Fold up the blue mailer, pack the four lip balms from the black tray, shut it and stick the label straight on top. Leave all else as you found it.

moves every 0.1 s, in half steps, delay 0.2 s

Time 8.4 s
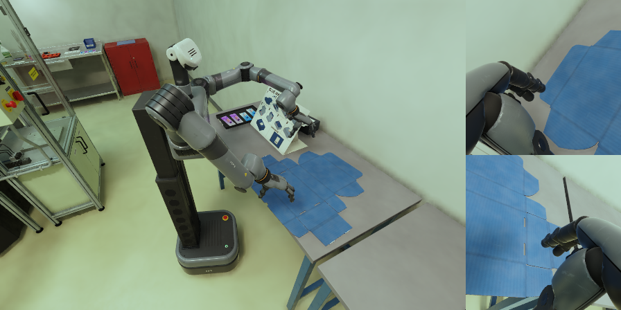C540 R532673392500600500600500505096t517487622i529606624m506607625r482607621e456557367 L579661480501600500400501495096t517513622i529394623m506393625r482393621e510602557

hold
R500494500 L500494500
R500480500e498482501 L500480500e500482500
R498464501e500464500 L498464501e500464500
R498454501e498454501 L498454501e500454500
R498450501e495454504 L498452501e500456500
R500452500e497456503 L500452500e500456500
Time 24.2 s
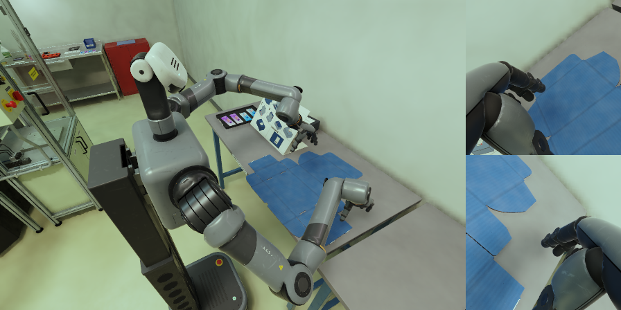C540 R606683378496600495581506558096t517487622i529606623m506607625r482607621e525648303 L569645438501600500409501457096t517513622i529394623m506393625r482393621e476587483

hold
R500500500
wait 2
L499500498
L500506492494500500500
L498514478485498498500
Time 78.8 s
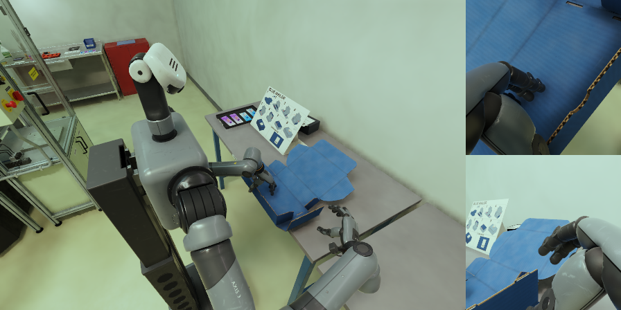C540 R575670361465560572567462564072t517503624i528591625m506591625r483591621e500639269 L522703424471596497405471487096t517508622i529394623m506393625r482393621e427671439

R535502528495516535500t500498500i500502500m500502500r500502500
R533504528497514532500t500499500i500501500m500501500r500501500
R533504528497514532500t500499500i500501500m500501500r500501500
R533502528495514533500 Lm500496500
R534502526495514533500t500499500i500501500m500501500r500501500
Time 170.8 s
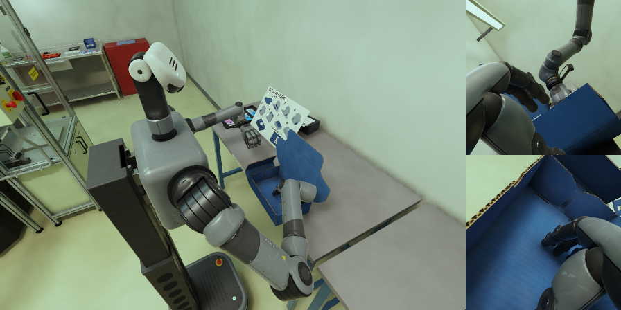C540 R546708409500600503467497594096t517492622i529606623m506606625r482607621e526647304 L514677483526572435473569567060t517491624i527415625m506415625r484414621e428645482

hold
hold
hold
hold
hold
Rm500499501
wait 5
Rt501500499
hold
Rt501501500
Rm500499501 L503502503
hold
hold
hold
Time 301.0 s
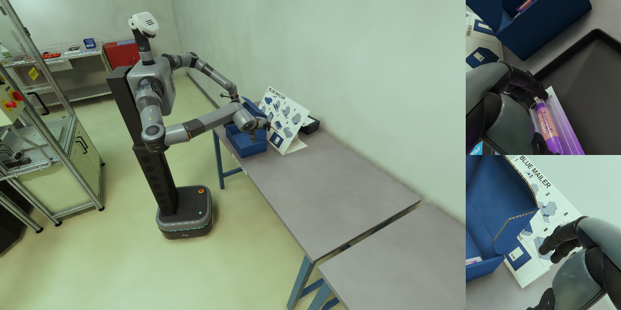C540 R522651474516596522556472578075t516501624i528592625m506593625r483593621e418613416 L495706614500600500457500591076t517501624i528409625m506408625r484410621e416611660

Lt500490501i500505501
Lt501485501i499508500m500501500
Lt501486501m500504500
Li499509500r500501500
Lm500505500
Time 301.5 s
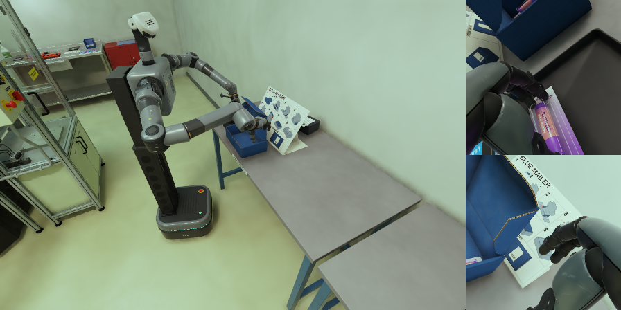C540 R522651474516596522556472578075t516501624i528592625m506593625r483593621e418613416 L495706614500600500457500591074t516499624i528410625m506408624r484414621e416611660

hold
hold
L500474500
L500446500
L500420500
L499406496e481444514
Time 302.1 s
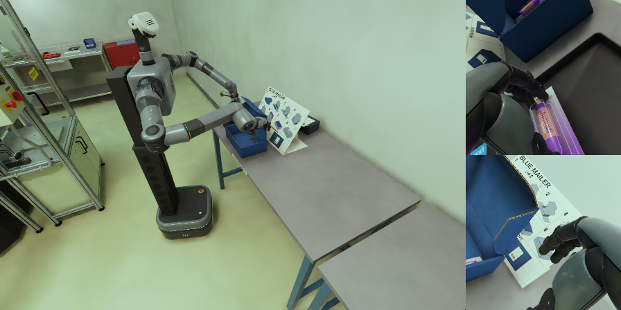C540 R522651474516596522556473578075t516501624i528592625m506593625r483593621e418613416 L495702614500600500458500591073t516499624i527410625m506409625r484415621e415609660

Re499498498 L493418481500492500500
L484442465499484502500
L475470449501474502500
L467492435500466500500
L463498427499466498500
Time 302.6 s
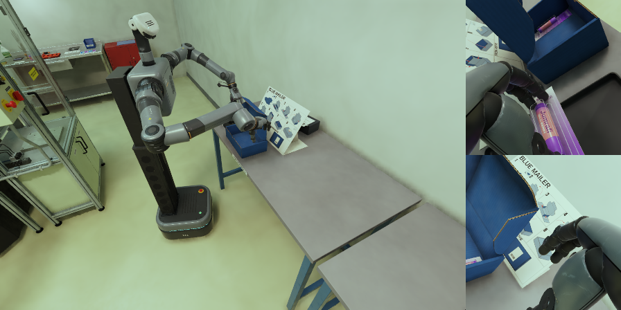C540 R522651474516596522556473578075t516501624i528592625m506593625r483593621e418613416 L493682608500600501450499586073t516499624i527410625m506409625r484415621e410596664

L462500425500466500500
L464500423498464501500
L464498423498464501500
L464498423499464498500
L466498424499464498500
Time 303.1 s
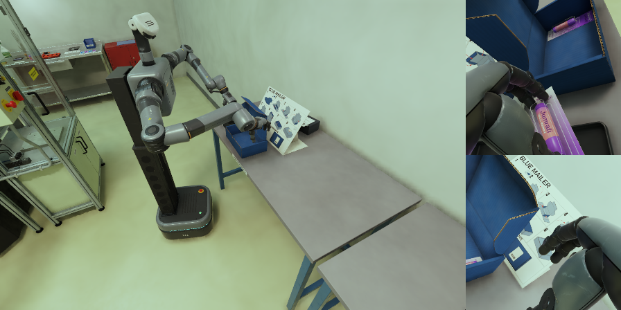C540 R522651474516596522556472578075t516501624i528592625m506593625r483593621e418613416 L482682588499600501424499565073t516499624i527410625m506409625r484415621e407599665

L474498424499462498500
L485500425500462500500
L506502426500464500500
L527504426502464499500
L536506423502466499500
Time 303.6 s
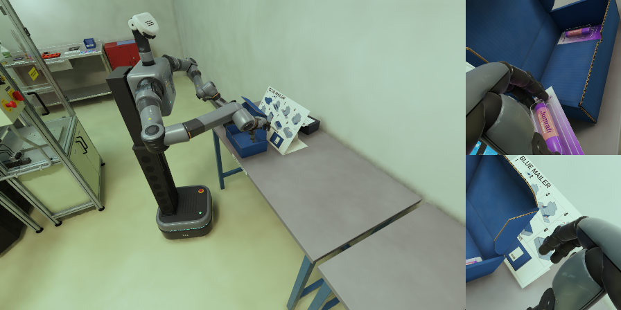C540 R522651474516596522556473578075t516501624i528592625m506593625r483593621e418613416 L475681567500600500406500534073t516499624i527411625m506409625r484415621e412620659

L536506423502466499500
L541504426500464500500e567546406
L549502430499464498500e564532403
L564502434501466498500
L578502438502466499500
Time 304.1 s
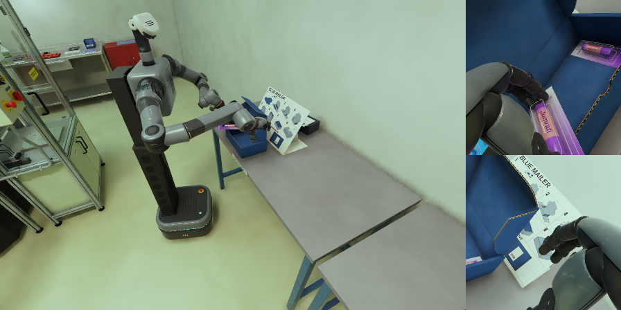C540 R522651474516596522556473578075t516501624i528592625m506593625r483593621e418613416 L486683547500600500400500500073t516499624i527410625m506409625r484415621e430639636

L585500441500466500500
L584502443499468498500
L576520460499474498500e531486418
L564540478499482498500
L540558495499490498500
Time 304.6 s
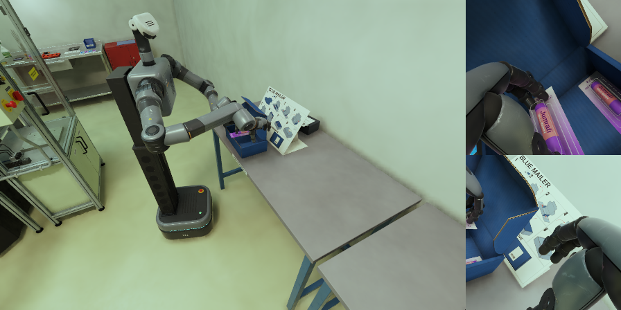C540 R522651474516596522556473578075t516501624i528592625m506593625r483593621e418613416 L507684530499600500405500468073t516499624i527411625m506409625r484415621e444642607

L516568504
L504568505
R499498502 L501558504
L501544502
R499500498 L502534501t501490500i500507500m500503500
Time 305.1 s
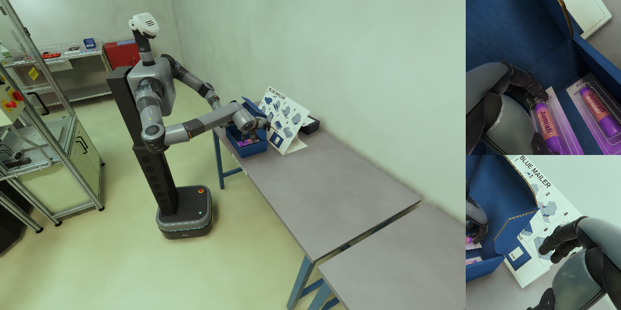C540 R522651474516596522556473578075t516501624i528592625m506593625r483593621e418613416 L515700528500600501408500462073t516499624i527411625m506409625r484415621e445643597

L502518499t500496500i500503500m500501500
L500506500t500501500i500499500m500499500
Lt500501500r500498500e504496505
Lt500501500i500498500m500498500r500497500
Lt500502500i500498500m500497500r500496500
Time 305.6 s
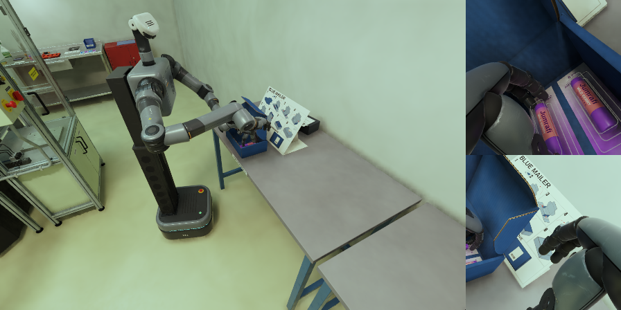C540 R522651474516596522556472578075t516501624i528592625m506593625r483593621e418613416 L515706528500600500407500462075t516501624i528409624m506409625r484415621e443645595

Li500498500
hold
Lt500499501m500498500
Lt500498500
Lt500498500
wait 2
R501500502 L496470501
L494438500t500501500i500498500m500499500r500499500
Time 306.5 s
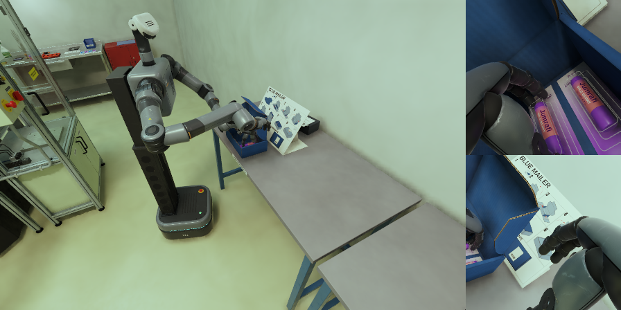C540 R522651474516596522556472578075t516501624i528592625m506593625r483593621e418613416 L515706528500600500407500462079t516501624i528407625m506405625r484411621e444645596

L488416495m500499500r500498500
R498500499 L480410495t500502500i500496500m500498500r499493500e513480517
L465426508500508500500t500503500m500498500r499492500
L447452527500516500500i500497500m500498500r499493500
L430478545501522502500
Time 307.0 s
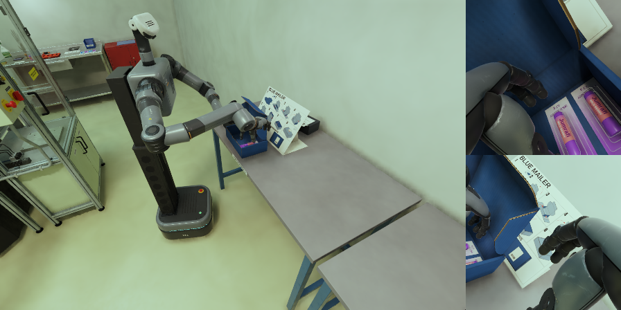C540 R522651474516596522556472578075t516501624i528592625m506593625r483593621e418613416 L512690528500600500407500462082t516502624i528404625m506404625r483408621e446642599

R500498506 L419492558501526502500t501501500m500499500
L414500562501528502500m500499500e456502600
L416500561501530502500e451490599
L428500568501532502500e442480604
R499500496 L441498579501534502500e435464608
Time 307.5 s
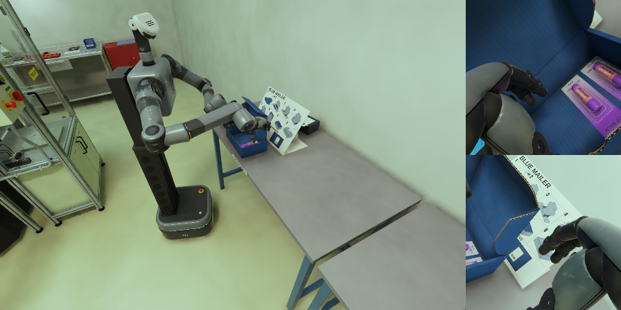C540 R522651474516596522556472578075t516501624i528592625m506593625r483593621e418613416 L493683540501600500402501482087t517505624i528401625m506402625r483401621e438643622

R499500498 L452498586501536502500e427448608
L457496589501536502500e421432602
L467496590501536502500e420416591
L483498588499536502500e426406575
L512502586499536502500e442406554
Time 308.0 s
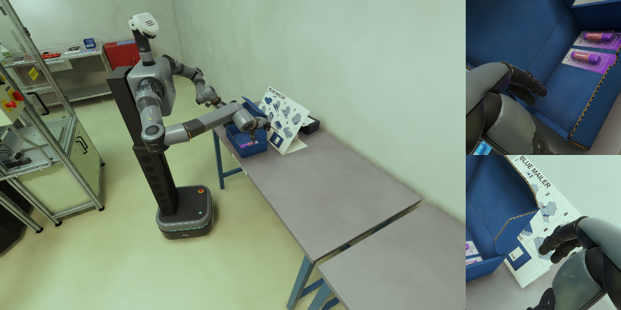C540 R522651474516596522556472578075t516501624i528592625m506593625r483593621e418613416 L478682562501600500401501515087t517505624i528401625m506401625r483401621e419632651

L539502587501536502500e464410535
L550502588500534500500e481416520
L552500587498534501500e491428511
L552500587498534501500
L550500588500534500500
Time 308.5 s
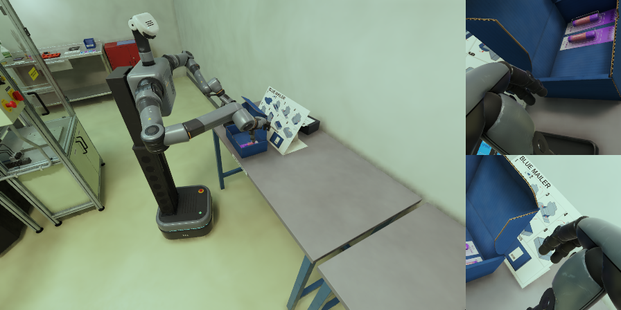C540 R522651474516596522556472578075t516501624i528592625m506593625r483593621e418613416 L482682586500600501412500548087t517505624i528401625m506401625r483401621e406607664

L547500586500534500500
L546500581500534500500
L546500581500534500500
R501500502 L546500582500536500500
R500500500 L548500582500536500500
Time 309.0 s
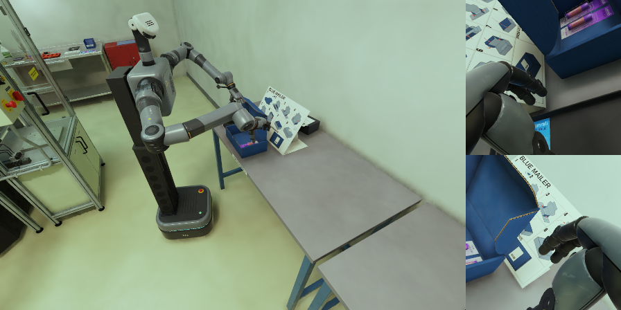C540 R522651474516596522556472578075t516501624i528592625m506593625r483593621e418613416 L496682610500600500433500574087t517505624i528401625m506401625r483401621e409595664

L547502578500536500500
L531502551500524500500
R500500500 L512500520
hold
hold
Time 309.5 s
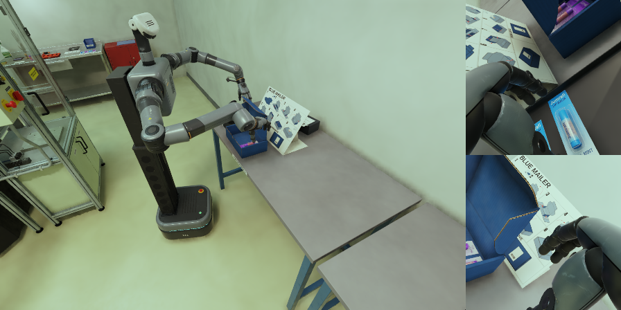C540 R522651474516596522556473578075t516501624i528592625m506593625r483593621e418613416 L509682630500600499458501591087t517505624i528401625m506401625r483401621e419602660

hold
hold
L501502502
hold
hold
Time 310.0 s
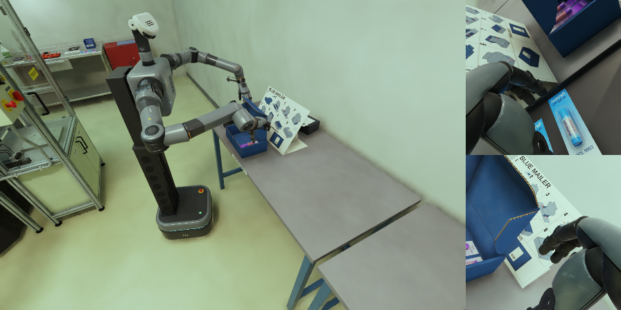C540 R522651474516596522556472578075t516501624i528592625m506593625r483593621e418613416 L509682630500600500459500591087t517505624i528401625m506401625r483401621e419603660

L507534481500502500500
L517568464
L520576461500502500500
L518566468
L509554481e522526481
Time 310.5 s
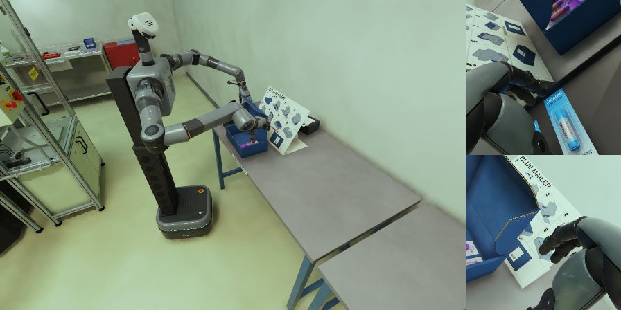C540 R522650474516596522556472578075t516501624i528592625m506593625r483593621e418613416 L510690626500600500459500591087t517505624i528401625m506401625r483401621e423607658

L500540492
L499532498
R499498502 L498532499
L500520500
hold
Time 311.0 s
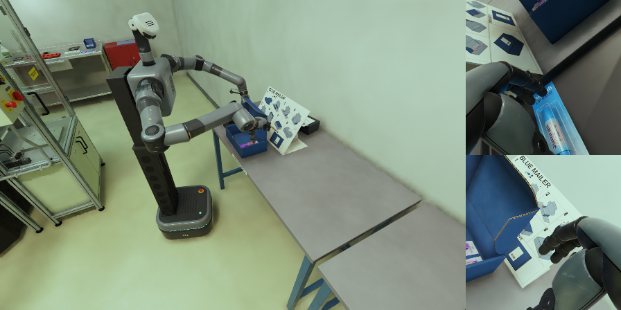C540 R522651474516596522556472578075t516501624i528592625m506593625r483593621e418613416 L513704621500600500460500592087t517505624i528401625m506401625r483401621e428615653

hold
R499500498 L499498498t500497500i500504500m500503500r500502500
Lt500495500i499506500m500505500r500504500
Lm500505500r500505500
R500500500 Lt500496500i499505500m500505500r500505500
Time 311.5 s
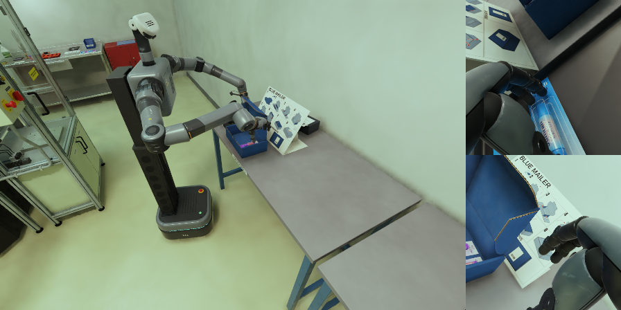C540 R522651474516596522556473578075t516501624i528592625m506593625r483593621e418613416 L513706621500600500460500592086t517505624i528402625m506402625r483402621e428617652

Lt500495500i499506500m500505500r500505500
Lt499500500m500505500r500505500
Lt500499500i500501500m500501500r501506500
Lt500492501i500503501
Lt501486501i500505501m500501500
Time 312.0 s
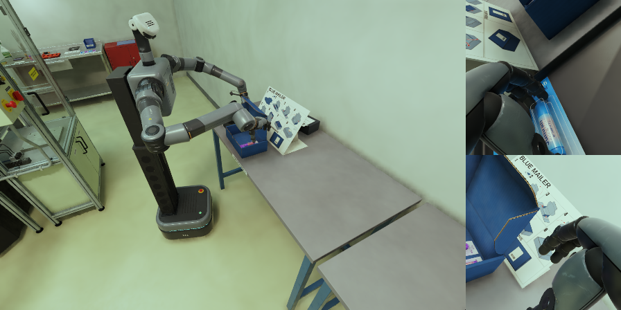C540 R522651474516596522556472578075t516501624i528592625m506593625r483593621e418613416 L513706621500600500460500592075t517501623i528410624m506409625r484410621e428617652

Lt501484501i499508501m500503500
Lm500504500
hold
Lt501488501i499509500
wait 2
L500474500
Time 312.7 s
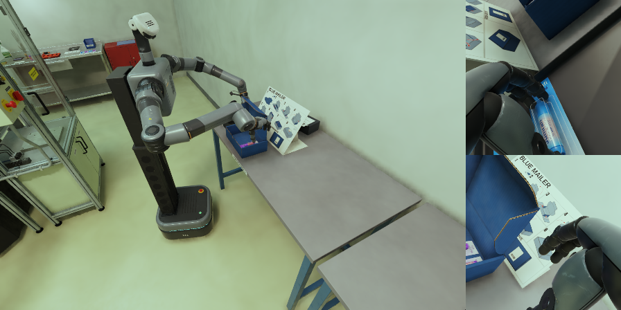C540 R522651474516596522556472578075t516501624i528592625m506593625r483593621e418613416 L513706621500600500460500592073t517498624i528409625m506408625r484414621e428617652

L500444500
L501416502
L496404499e481444522
L487418483501492502500
L474446466501480502500
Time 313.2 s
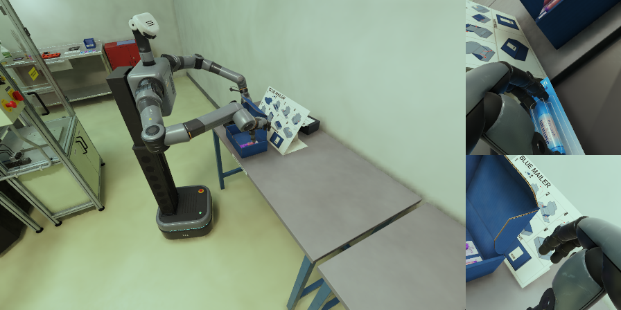C540 R522651474516596522556473578075t516501624i528592625m506593625r483593621e418613416 L513695621501600500460500592073t517498624i528410625m506409625r484414621e426611655

L462474448500472500500
L453490438500466500500
L448500434500464500500
L447500432498464501500
L449498431498464501500
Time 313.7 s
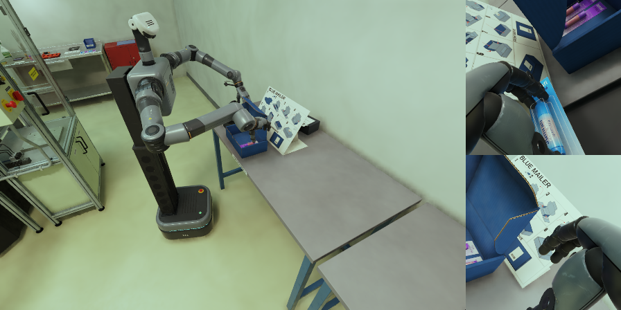C540 R522651474516596522556473578075t516501624i528592625m506593625r483593621e418613416 L505682611500600501442499582073t517498624i528410625m506409625r484414621e417598661

L449500431498464501500
L449500431500464500500
L449498431499462498500
L449498431499462498500
L449498429500462500500
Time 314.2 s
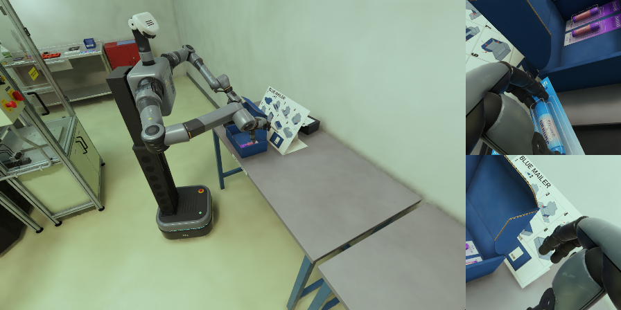C540 R522651474516596522556472578075t516501624i528592625m506593625r483593621e418613416 L490682592499600501418499557073t517498624i528410625m506409625r484414621e410600664

L449498431500462500500
L451500431500464500500e526568476
L477502427500464500500e550578457
L510502426500462500500e569584437
L528504423502462499500e578578417
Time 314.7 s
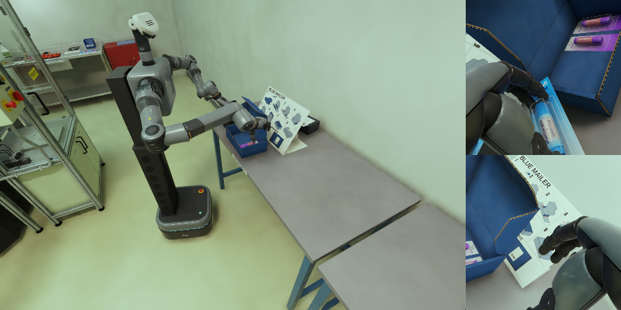C540 R522651474516596522556473578075t516501624i528592625m506593625r483593621e418613416 L476682573500600500403500524073t517498624i528410625m506409625r484414621e412617660

L536506421502464499500e577566405
L538504421502464499500t502487500i499508500e571556399
L538504423500464500500e562546395
L556504432500468500500e555528399
R498498501 L578504445500472500500e549510407
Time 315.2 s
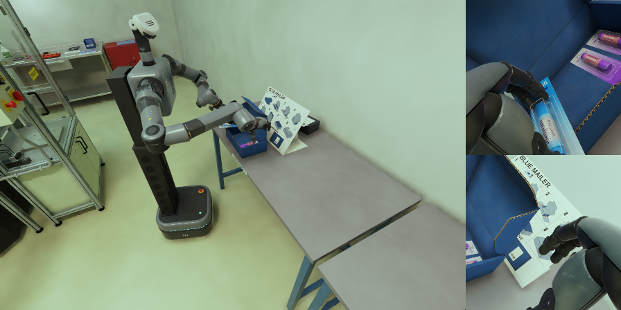C540 R522651474516596522556473578075t516501624i528592625m506593625r483593621e418613416 L482683552500600500401500488073t517498624i528410625m506409625r484414621e432637637

R501500502 L585516461500476500500e537502425
L577536478499482498500e523500443
L550556492499492498500
L521568500499498498500
L505568505
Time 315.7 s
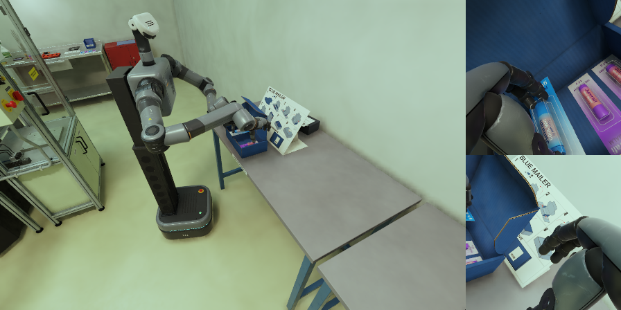C540 R522651474516596522556473578075t516501624i528592625m506593625r483593621e418613416 L501687538499600500407499463072t518498624i528410625m506409625r484414621e443641613

L502562506
L502548506
R499500498 L503538503t501489501i499507501e498504499
L504522501t500496500i500503500m500501500
Lt500501500i500499500m500499500
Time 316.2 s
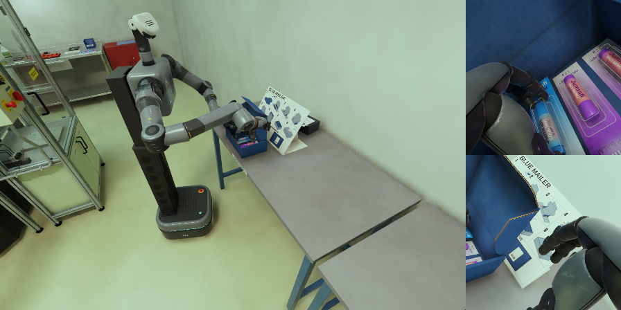C540 R522651474516596522556472578075t516501624i528592625m506593625r483593621e418613416 L505704538500600500408500462072t518498624i528410625m506409625r484414621e441645610

Lt500501500r500499500
Lt500501500i500498500m500498500r500497500
Lt500502500i500498500m500497500r500496500
Lt500502500i500497500m500497500
Li500498500r500498500
Li500498500r499494500
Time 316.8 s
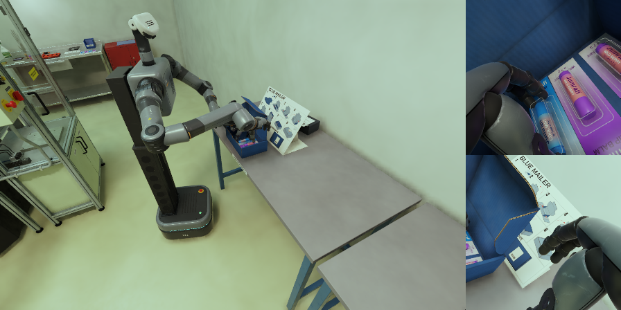C540 R522651474516596522556472578075t516501624i528592625m506593625r483593621e418613416 L505706538500600500408500462078t517501624i528407625m506406625r484411621e441645610

hold
hold
L498470499r500498500
L493438498t500502500i500498500m500498500r500498500
L488414495r500498500
